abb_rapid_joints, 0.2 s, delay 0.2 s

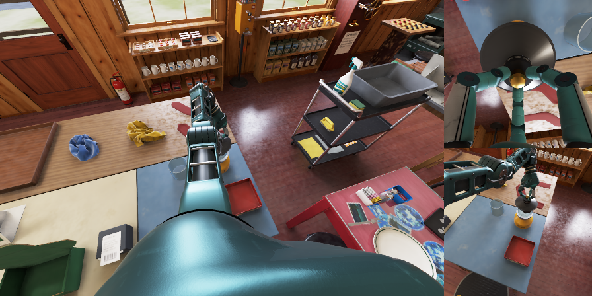R joints 11 62 31 -36 -113 -66, 604 -157 1080, 0 0 -100, 68 73 0, 28, tips 0 -22 152, 19 11 152, -19 11 152. Torso joints 825. Camera 99 -22 1710, 55 -18 -81, -31 -95 0
MoveAbsJ [10.5,62.3,30.7,-35.8,-112.8,-65.7], vmax, fine, tool0;
g_MoveTo 27.5;
Set_thumb [0.0,-22.0,152.1];
Set_index [19.3,11.1,152.1];
Set_middle [-19.0,10.9,152.2];
Set_torso [824.9];

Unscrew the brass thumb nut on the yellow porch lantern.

MoveAbsJ [10.1,59.0,37.7,-38.3,-111.8,-73.6], vmax, fine, tool0;
g_MoveTo 5.3;
Set_thumb [0.0,-8.0,146.2];
Set_index [2.4,1.1,143.2];
Set_middle [-1.7,1.2,143.4];
